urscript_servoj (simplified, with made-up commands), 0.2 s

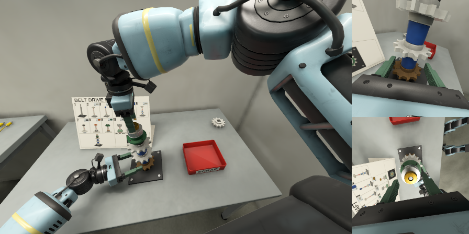R joints 149 -3 -122 71 -46 75 151, 526 33 1055, 1 0 -100, -100 6 -1, 62. L joints 57 38 -54 90 -48 36 -90, 515 64 830, 23 -96 -16, -97 -24 0, 76. Torso joints 417. Base. Head -17 40. Camera 189 -25 1334, 73 -23 -64, -29 -96 0
right: servoj([2.6065, -0.0443, -2.1263, 1.2410, -0.8070, 1.3074, 2.6360])
right: rq_move(111)
left: servoj([0.9947, 0.6658, -0.9449, 1.5624, -0.8428, 0.6349, -1.5651])
left: rq_move(79)
set_torso([0.417])
set_base([0.000, 0.000, 0.0000])
set_head([-0.2984, 0.6985])

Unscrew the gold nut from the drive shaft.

right: servoj([2.5952, -0.0465, -2.1326, 1.2544, -0.8158, 1.2863, 2.6462])
left: servoj([1.0290, 0.5934, -0.9826, 1.5168, -0.8811, 0.6001, -1.5401])
